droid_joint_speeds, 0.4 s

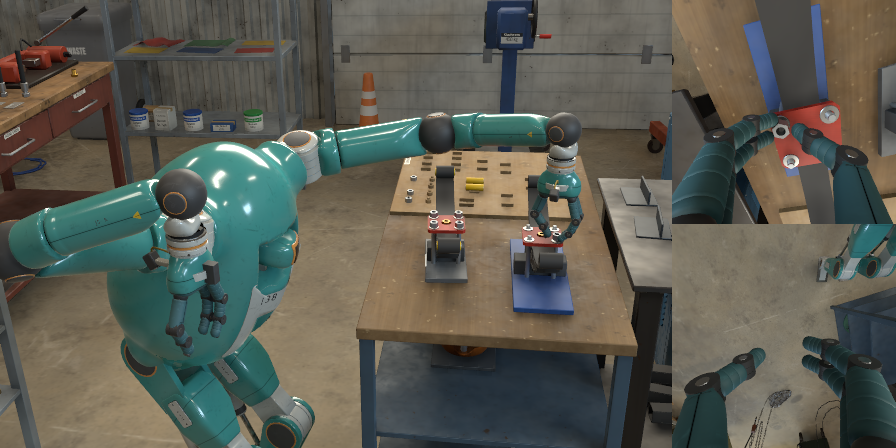R joints 115 136 -63 122 121 -108 -71, 267 -460 233, 0 0 -100, 0 100 0, 40, tips 0 -29 145, 12 28 146, -12 28 146. L joints 113 58 -67 49 -91 100 -164, 661 327 127, 0 1 -100, -100 1 0, 16, tips 0 17 146, 12 -15 147, -12 -18 147. Torso joints 384. Base. Camera 916 -1311 886, -39 82 -41, 91 42 -4

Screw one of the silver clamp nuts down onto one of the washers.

[0.00, 0.00, 0.00, 0.00, 0.00, 0.00, 0.00, 0.68, 0.000, 0.000, 0.000, 0.000, 0.000, 0.000, 0.000, 0.000, 0.000, 0.01, -0.03, 0.01, -0.05, -0.01, 0.02, 2.12, 0.83, 0.000, 0.000, 0.000, 0.000, -0.004, 0.000, 0.000, 0.003, 0.000, 0.000, 0.000, 0.000, 0.000]
